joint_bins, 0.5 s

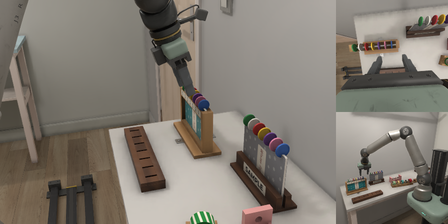R joints 66 22 27 103 -31 48 67, 390 -412 189, 1 -31 -95, -100 0 -1, 58. Torso joints 472. Base. Camera -355 -192 473, 89 -21 -41, -24 -97 -4

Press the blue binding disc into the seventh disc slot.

126 113 132 132 137 138 127 152 128 128 128 128
